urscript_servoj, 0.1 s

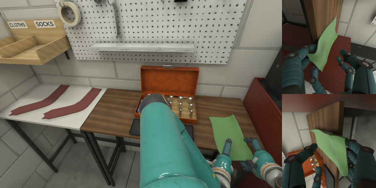R joints 99 28 -114 127 -159 100 139, 431 -52 36, 83 -3 -55, -55 3 -83, 59, tips 0 -39 145, 12 37 147, -12 37 147. L joints 92 33 -128 126 -25 -91 -43, 426 19 35, 85 -44 -28, 30 -2 95, 56, tips 0 37 145, 12 -36 146, -12 -36 147. Torso joints 465. Base. Camera 48 272 596, 78 17 -61, 16 -98 -7
servoj([1.7259, 0.4870, -1.9945, 2.2139, -2.7826, 1.7371, 2.4192]) # right
rq_move(136) # right
set_thumb([0.000, -0.039, 0.145]) # right
set_index([0.012, 0.037, 0.147]) # right
set_middle([-0.012, 0.037, 0.147]) # right
servoj([1.6089, 0.5820, -2.2258, 2.2038, -0.4397, -1.5797, -0.7491]) # left
rq_move(142) # left
set_thumb([0.000, 0.037, 0.145]) # left
set_index([0.012, -0.036, 0.146]) # left
set_middle([-0.012, -0.036, 0.147]) # left
set_torso([0.465])
set_base([0.000, 0.000, 0.0000])

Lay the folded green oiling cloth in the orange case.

servoj([1.7221, 0.4841, -1.9961, 2.2167, -2.7851, 1.7432, 2.4220]) # right
rq_move(147) # right
set_thumb([0.000, -0.037, 0.145]) # right
set_index([0.012, 0.034, 0.147]) # right
set_middle([-0.012, 0.034, 0.147]) # right
servoj([1.6034, 0.5786, -2.2270, 2.2002, -0.4429, -1.5820, -0.7491]) # left
rq_move(153) # left
set_thumb([0.000, 0.035, 0.145]) # left
set_index([0.012, -0.033, 0.146]) # left
set_middle([-0.012, -0.034, 0.147]) # left
